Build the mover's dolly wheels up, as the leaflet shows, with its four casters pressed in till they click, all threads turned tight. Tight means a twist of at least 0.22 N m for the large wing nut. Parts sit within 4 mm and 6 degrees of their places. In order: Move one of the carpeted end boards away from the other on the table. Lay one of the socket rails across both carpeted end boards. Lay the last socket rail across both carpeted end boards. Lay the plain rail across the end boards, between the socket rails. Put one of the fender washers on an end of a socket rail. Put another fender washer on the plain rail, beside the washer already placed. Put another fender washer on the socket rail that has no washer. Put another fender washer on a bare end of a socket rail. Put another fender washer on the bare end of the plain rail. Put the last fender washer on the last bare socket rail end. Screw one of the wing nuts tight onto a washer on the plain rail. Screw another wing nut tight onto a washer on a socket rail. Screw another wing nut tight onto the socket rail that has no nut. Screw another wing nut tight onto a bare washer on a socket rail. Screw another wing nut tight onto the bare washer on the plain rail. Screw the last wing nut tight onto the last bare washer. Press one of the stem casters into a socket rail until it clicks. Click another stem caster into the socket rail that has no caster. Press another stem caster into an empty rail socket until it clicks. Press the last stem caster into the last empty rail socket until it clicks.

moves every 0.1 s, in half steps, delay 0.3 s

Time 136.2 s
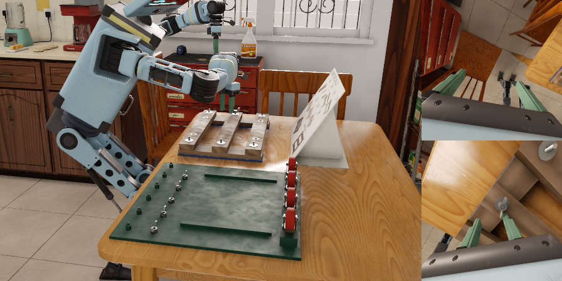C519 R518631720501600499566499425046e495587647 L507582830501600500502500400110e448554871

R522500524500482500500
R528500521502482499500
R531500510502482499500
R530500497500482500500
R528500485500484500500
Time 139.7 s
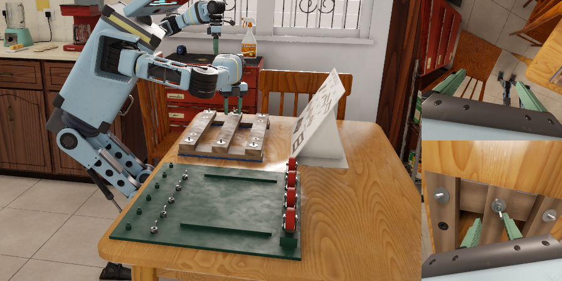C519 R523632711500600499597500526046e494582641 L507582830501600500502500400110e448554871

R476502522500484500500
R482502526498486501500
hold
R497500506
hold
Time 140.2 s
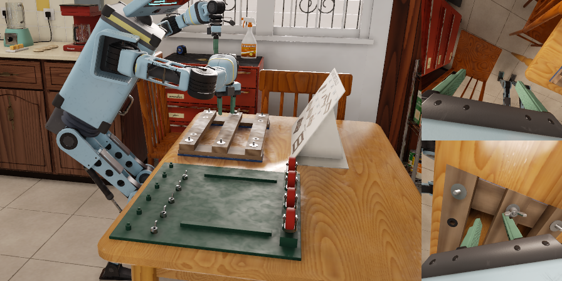C519 R517632713501600499592499540046e493582640 L507582830501600500502500400110e448554871

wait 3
R501498502
hold
hold
R500500516502492499500
R502500529502484499500
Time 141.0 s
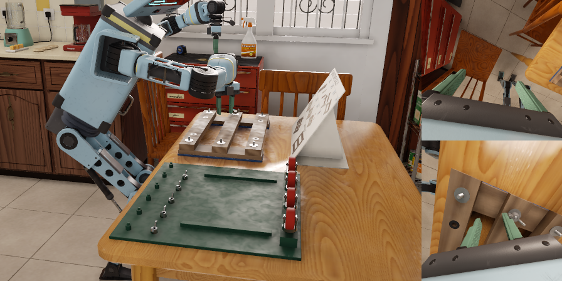C519 R516632714500600499591500542045e494582642 L507582830501600500502500400110e448554871

R508500532500482500500
R518500524500484500500
R524500514500482500500
R531500506500482500500
R536500494502484499500
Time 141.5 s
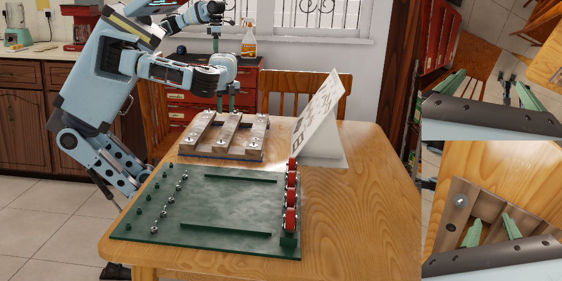C519 R517632719500600499586500551045e495582646 L507582830501600500502500400110e448554871

R537500484502484499500
R533500473500484500500
R526500468500482500500
R518500463500482500500
R507500462500484500500e492490468
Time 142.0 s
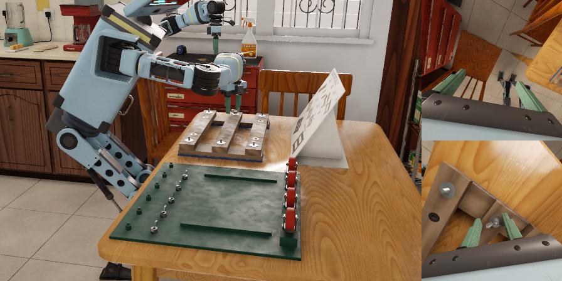C519 R526632719500600499577500564046e496581648 L507582830501600500502500400110e448554871

R495500466499484498500
R486500471499484498500
R478500480500484500500
R471500489501484502500
R469500501500482500500
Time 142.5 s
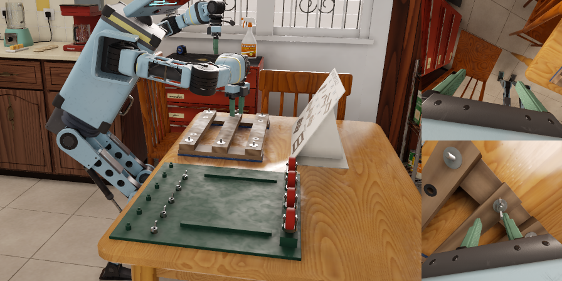C519 R528632710501600499565500576046e494580641 L507582830501600500502500400110e448554871

R469500510498482501500
R472502520498482501500
R476502527500482500500
R487500530501482502500
R500500530501484502500
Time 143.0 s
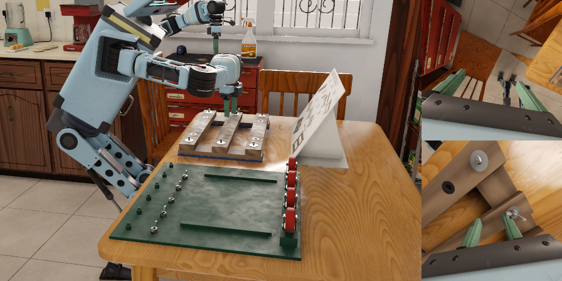C519 R521632709500600499553501585046e493580637 L507582830501600500502500400110e448554871

R512500530500484500500
R519500526500482500500
R530500518500482500500
R539500508502484499500
R542500498502484499500
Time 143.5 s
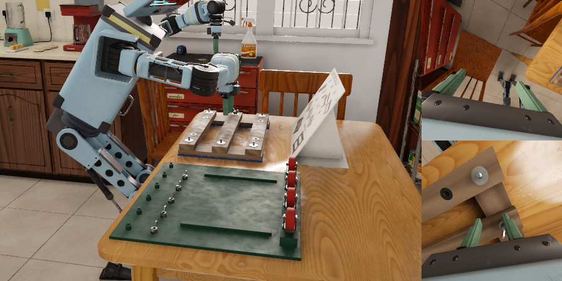C519 R520632716500600499539501592045e495580643 L507582830501600500502500400110e448554871

R542500489500482500500
R537500480500484500500
R525500479500484500500
R498500501
R476500527e503494510
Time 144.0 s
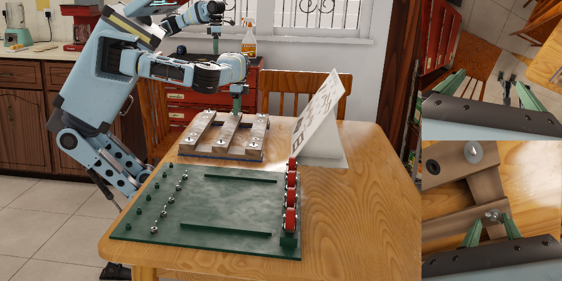C519 R530632716500600499523501597046e496579647 L507582830501600500502500400110e448554871

R474502528
R485500515
hold
R498500501
hold
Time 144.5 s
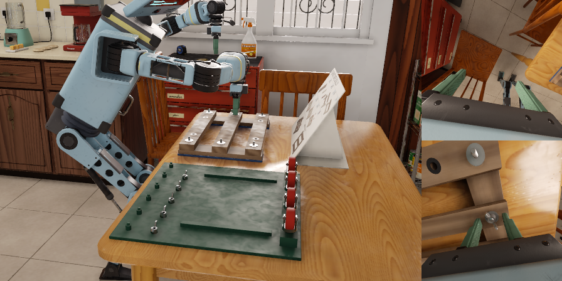C519 R528632718500600499518501598046e497578648 L507582830501600500502500400110e448554871

hold
R497500499
R496500500500500500462
hold
hold
hold
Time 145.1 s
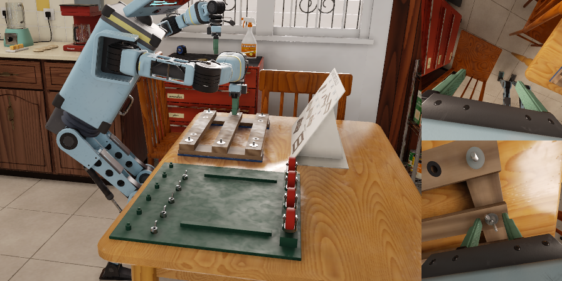C519 R527632719500600499518501598045e497579649 L507582830501600500502500400110e448554871

hold
hold
R500500500502504499500
R500500500502534499500
R500500500500568500500
R500500500500594500500
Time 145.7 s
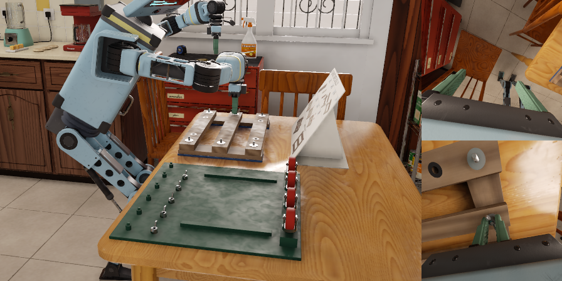C519 R527632719500600499518501598016e497579648 L507582830501600500502500400110e448554871

R500500500500606500500
R499500498500610500500e498506501
R499500498500612500500
R496500497500614500500
R496500497500614500500
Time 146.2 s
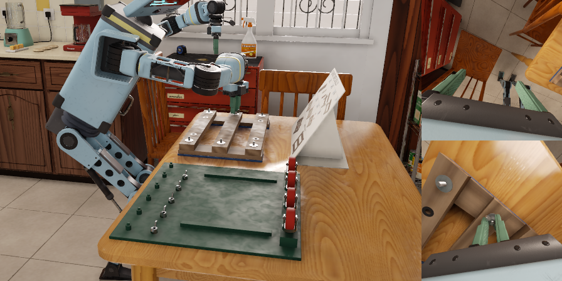C519 R527632719500600500579500561016e496581649 L507582830501600500502500400110e448554871

R496500497500612500500e498510501
R496500497499610503500
R496500497499606503500
R496500497500598500500
R495500498500588500500
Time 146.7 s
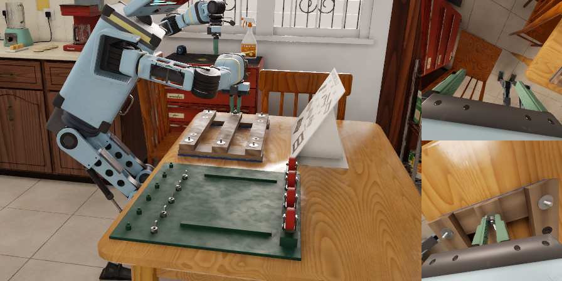C519 R527632719501600500593499462016e496584649 L507582830500600500502500400110e448554871

R495500498501580502500e500504500
R496500500501570502500
R496500500501560502500
R498500501501544502500
R500500500500490500500
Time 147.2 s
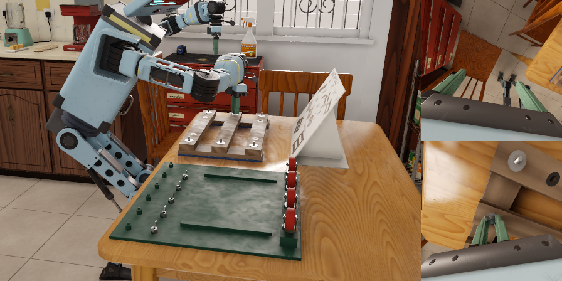C519 R527632719501600499536499407017e495587649 L507582830500600500502500400110e448554871

hold
hold
hold
hold
R500500500500500500518
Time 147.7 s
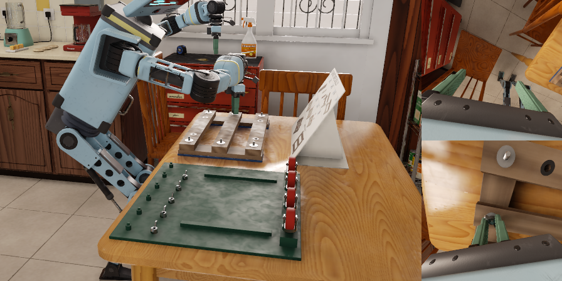C519 R527632719501600499525499403016e495587650 L507582830501600500502500400110e448554871

hold
hold
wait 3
R500486500
R500472500
R498454496e506468494
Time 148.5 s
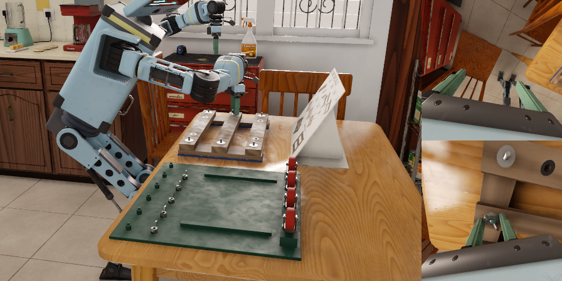C519 R527632719501600499525499403034e495587650 L507582830501600500502500400110e448554871

R494444485500498500500e507448483
R487446459500492500500e496452455
R479462432500484500500
R471482402500478500500
R466496384500474500500
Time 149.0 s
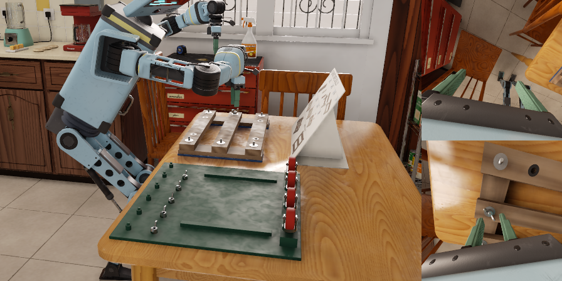C519 R526622716501600499527499404034e496581648 L507582830501600500502500400110e448554871

R460502374499472503500
R459504372499470503500e424494391
R461506371498470501500e412490393
R461506371498472501500e403490403
R461504371498472501500e397486413
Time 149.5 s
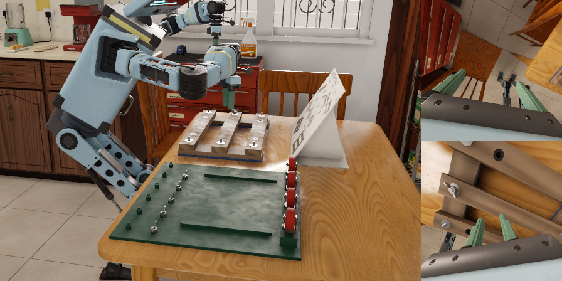C519 R518619688501600500547499412034e485578623 L507582830501600500502500400110e448554871

R461504371499472503500e390482421
R459504372501472502500e386478433
R459504372500472500500e386472446
R460506374498472501500e387476457
R461504371498472501500
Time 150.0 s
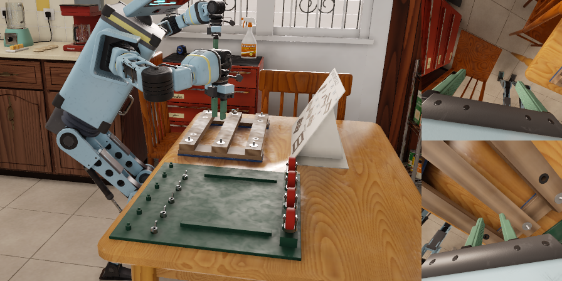C519 R507620653500600500569500428034e459575598 L507582830501600500502500400110e448554871

R461504371498472501500
R462502373500472500500
R462504373500472500500
R461504371500470500500
R459504372498470501500
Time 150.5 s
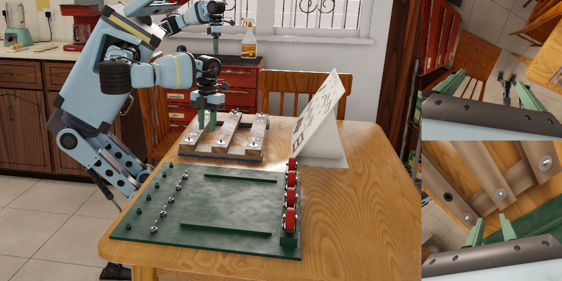C519 R496621619500600500585500448034e429567587 L507582830501600500502500400110e448554871

R460506374498472501500
R465514382500472500500
R470526400500472500500e480500502
R477544426497482499500
R487556452497492499500
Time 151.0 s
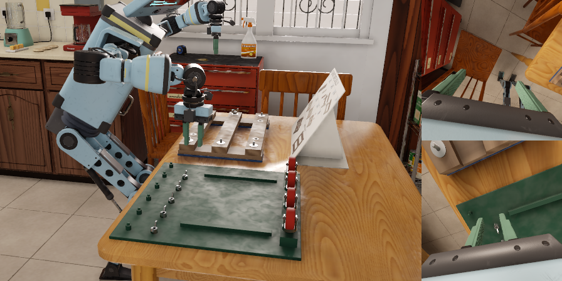C519 R486622584499600500596501472034e410560587 L507582830501600500502500400110e448554871

R492552477
R499536494
R500518500
hold
R501500502
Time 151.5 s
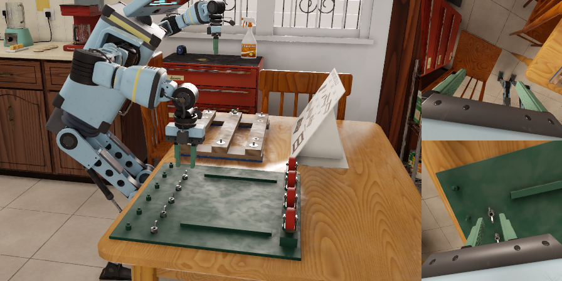C519 R481634570499600500599501483034e409560587 L507582830501600500502500400110e448554871

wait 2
R500508500
R500516500
R498526501
R498530501
R498528501
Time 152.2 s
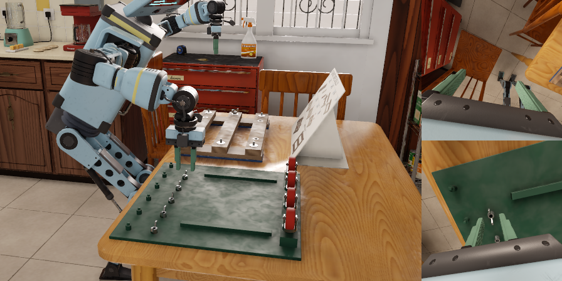C519 R481636570499600499599501483034e409561587 L507582830501600500502500400110e448554871

R500520500
R500510500
R500504500
hold
R500500500500502500474
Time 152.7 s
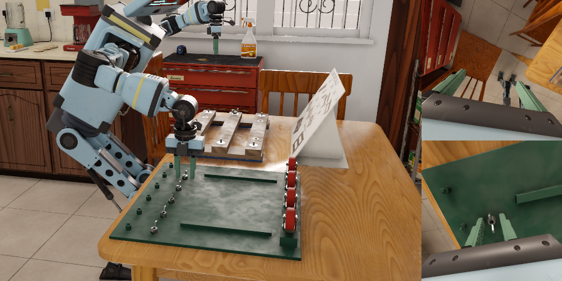C519 R481643570499600499599501483034e411561587 L507582830501600500502500400110e448554871

hold
hold
hold
hold
hold
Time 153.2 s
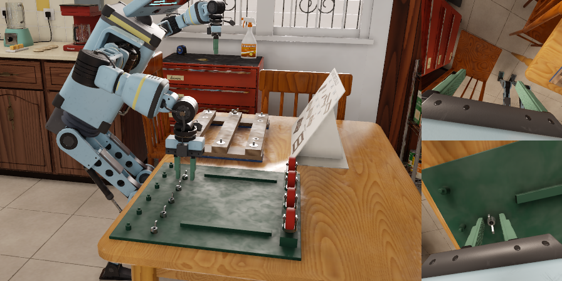C519 R481643570499600499598501482034e411561587 L507582830501600500502500400110e448554871

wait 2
R500490500
R500474500
R498450501
R498430505
R500422521500498500500
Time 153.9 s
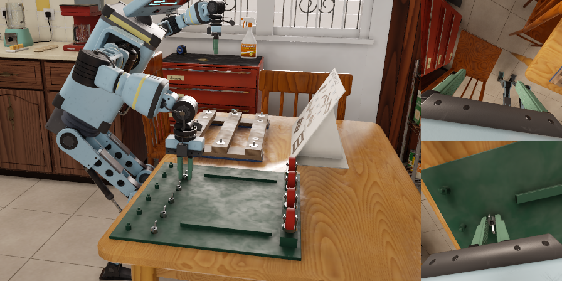C519 R481643570499600499598501482017e411561587 L507582830501600500502500400110e448554871

R501426538501496502500e483496502
R501446564501490502500e483498502
R502468583502486499500e489500501
R501486598500484500500
R500496605501484502500
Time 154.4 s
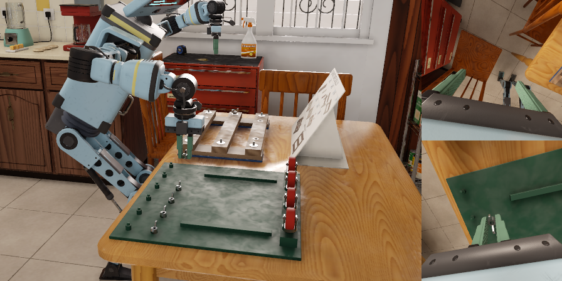C519 R481625574499600499599501483017e406559587 L507582830501600500502500400110e448554871

R502502608503484501500
R502502608502484499500
R501502606500484500500
R501504606501484502500
R503502597503486501500
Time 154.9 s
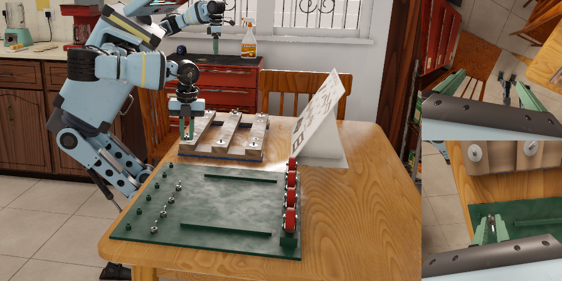C519 R481621600499600499600501497017e406559587 L507582830501600500502500400110e448554871

R501502581502488499500
R500500559500492500500
R500500537501494502500
R500500516
hold
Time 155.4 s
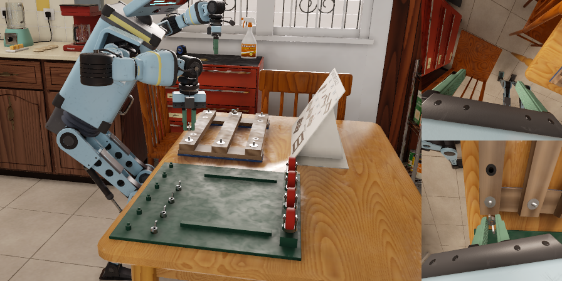C519 R482621626500600500599500511017e416562586 L507582830501600500502500400110e448554871

hold
hold
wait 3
R500510500
R500520500
R500532500
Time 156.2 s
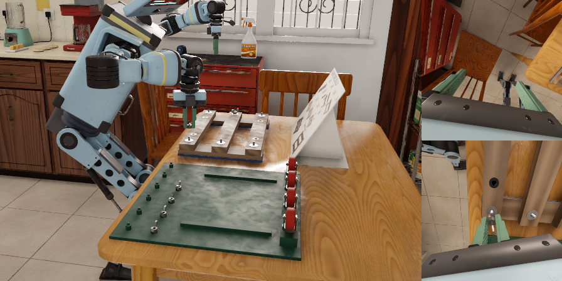C519 R481621631499600500599501513017e419563586 L507582830501600500502500400110e448554871

R500538500499502498500
R500528500499514498500
R500514500500526500500
R500508500500532500500
R500506500500532500500
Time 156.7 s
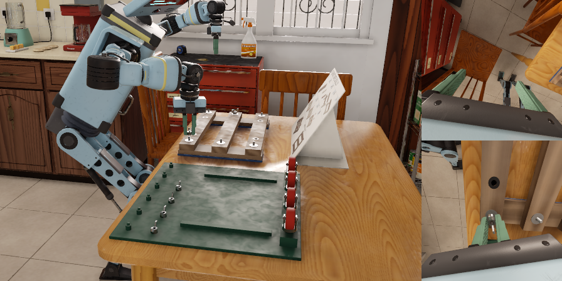C519 R481628631499600500599501512017e420564586 L507582830501600500502500400110e448554871

R500506500500528500500
R500504500500520500500
R500502500500510500500
hold
hold
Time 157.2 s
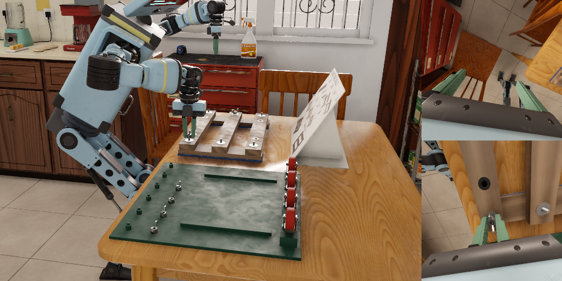C519 R481630631499600500599501485017e420564586 L507582830501600500502500400110e448554871

R500502500
R500506500
R500508500
R500508500500504500500
R500504500500520500500
R500504500500540500500
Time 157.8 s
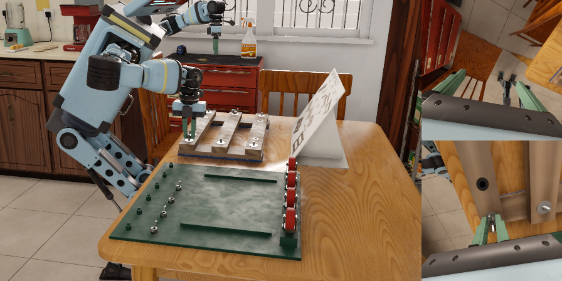C519 R481631631499600500598501482017e420564586 L507582830501600500502500400110e448554871

R500504500500564500500
R500504500500582500500
R500504500500584500500
R500504500500572500500
R500504500500544500500
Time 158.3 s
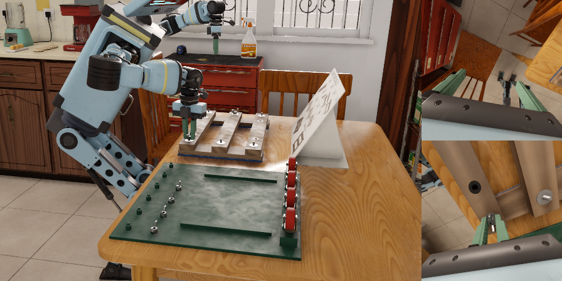C519 R481632631499600500590500456017e420564586 L507582830501600500502500400110e448554871

hold
hold
hold
R500500500
hold
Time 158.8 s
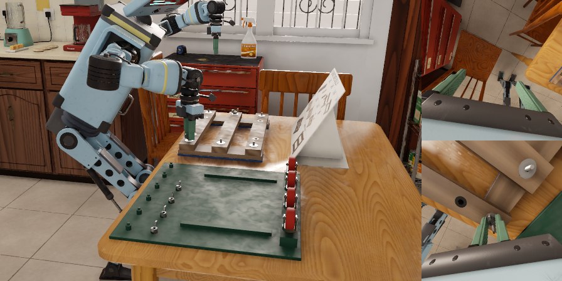C519 R482632631499600500557500418017e420564586 L507582830501600500502500400110e448554871

hold
hold
R500500500500500500529
hold
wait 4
R507500501
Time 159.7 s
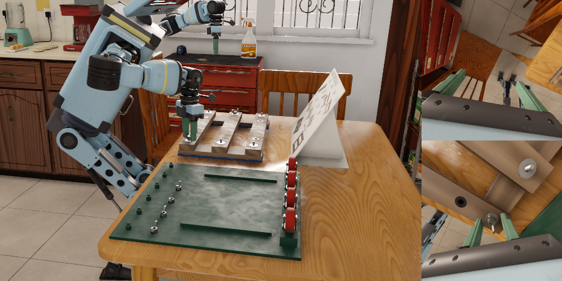C519 R482632631499600500557500418046e420564586 L507582830501600500502500400110e448554871

R523498501
R538496499500496500500
R545498494500488500500
R540498485500482500500
R524498473500478500500
R509500463499478498500
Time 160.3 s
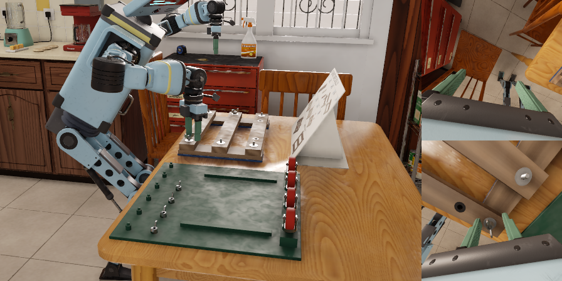C519 R486631631499600500558500418046e424566587 L507582830501600500502500400110e448554871

R491502459499478498500
R475502463500476500500
R464500476500476500500
R459500493500478500500
R464500513500478500500
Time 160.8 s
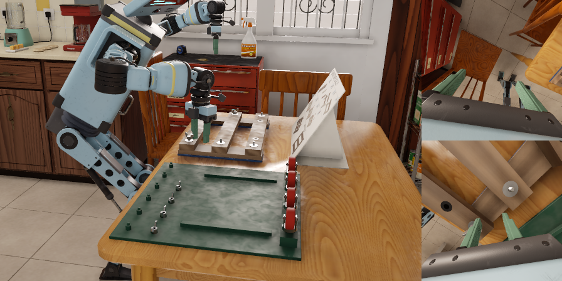C519 R491631624500600500572500431046e424566587 L507582830501600500502500400110e448554871

R472502529498478501500
R487502543498476501500
R504500553501476502500
R521500550501478502500
R532500542500478500500
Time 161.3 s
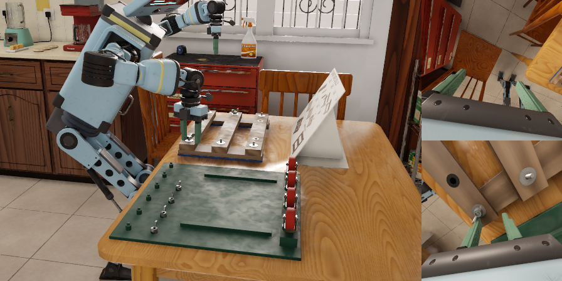C519 R482631624500600500585500447045e417561586 L507582830501600500502500400110e448554871

R541500525500478500500
R542500506502478499500
R535500485502478499500
R525500470500478500500
R510500460499478498500
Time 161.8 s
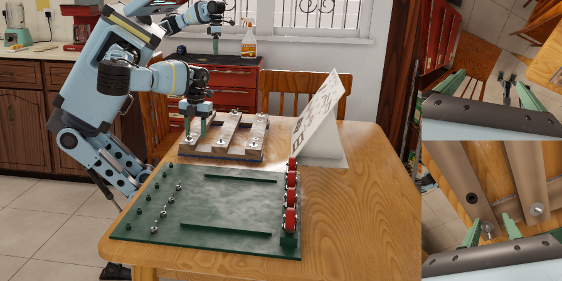C519 R488631635499600500594501467046e428569587 L507582830501600500502500400110e448554871

R495502457499478498500
R479502461500478500500
R469500476500478500500
R461500496498478501500
R462500514498478501500
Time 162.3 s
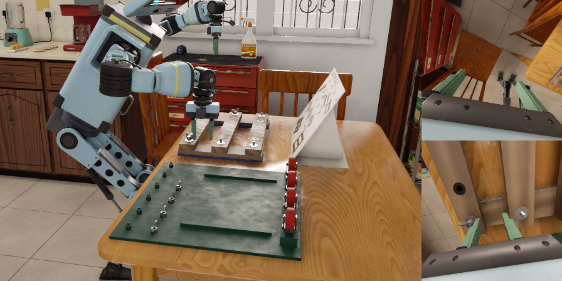C519 R493632628500600500599500487046e428568587 L507582830501600500502500400110e448554871

R465502533500476500500
R478502546500476500500
R493502554500478500500
R508500552501478502500
R522500540501478502500
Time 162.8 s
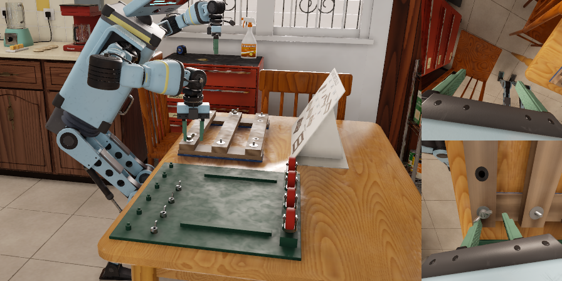C519 R484632628500600500600500508045e421564586 L507582830501600500502500400110e448554871

R534500525500478500500
R539500504500478500500
R538500486502478499500
R530500468502478499500
R516500459499478498500
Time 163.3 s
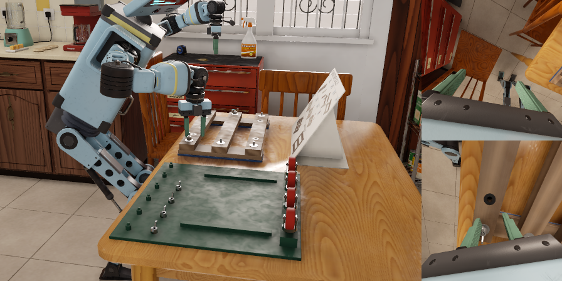C519 R487632639499600500596501529046e430570588 L507582830501600500502500400110e448554871

R500500459499478498500
R482500467500478500500
R466500480500478500500
R459500495498476501500
R455502513498476501500
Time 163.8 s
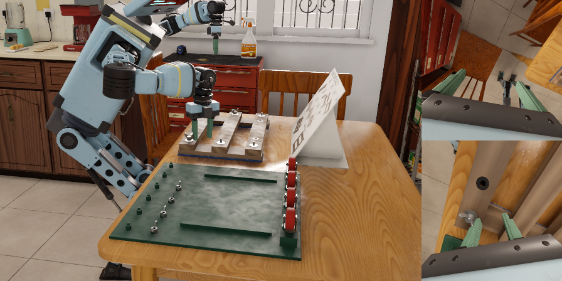C519 R493632632500600500588500548045e430570588 L507582830501600500502500400110e448554871

R457502530500478500500
R467502543500478500500
R480500547501478502500
R502500545501478502500
R512500534500482500500
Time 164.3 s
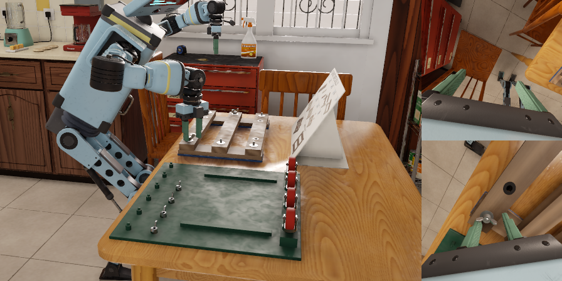C519 R483632632500600500576500566045e422565587 L507582830501600500502500400110e448554871

R511500519500490500500
hold
R501500502
hold
R507500501500496500500
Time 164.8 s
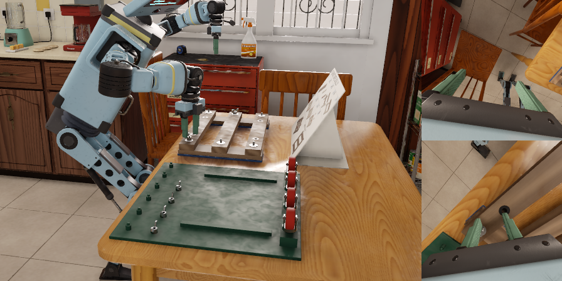C519 R482632642500600500563500577046e429569587 L507582830501600500502500400110e448554871

R523500501500488500500
R538500498500480500500
R541500487502478499500e520502503
R533500473500478500500e504494500
R520500462499478498500
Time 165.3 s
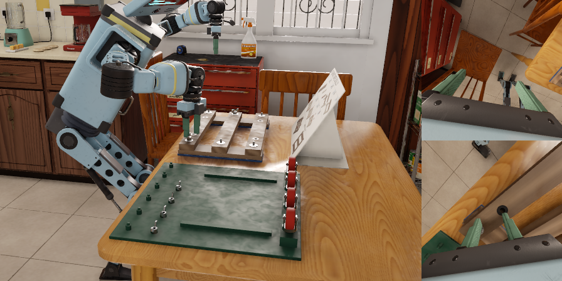C519 R484632642499600500560501580046e430571588 L507582830501600500502500400110e448554871

R498502462500476500500
R479500466500478500500
R463500475499478498500
R451502490500478500500
R447502507500478500500
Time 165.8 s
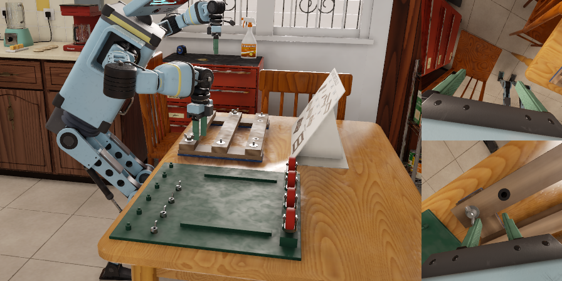C519 R490632636499600500542500591045e431570588 L507582830501600500502500400110e448554871

R449502523498478501500
R468500520498480501500
R502500492
R525500470
R521502477
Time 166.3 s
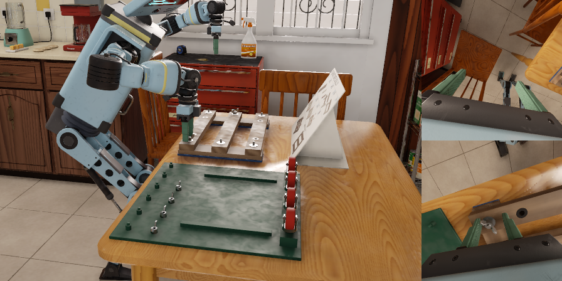C519 R479632635500600500523500597046e420564586 L507582830501600500502500400110e448554871

R511500492
R504500498
R502500499
hold
hold
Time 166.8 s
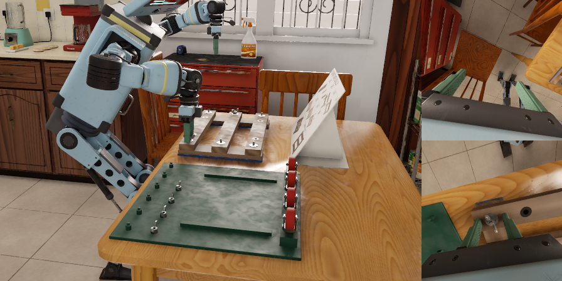C519 R481633631500600500518500598046e421564586 L507582830501600500502500400110e448554871

R500500500502500499462
hold
hold
hold
hold
hold
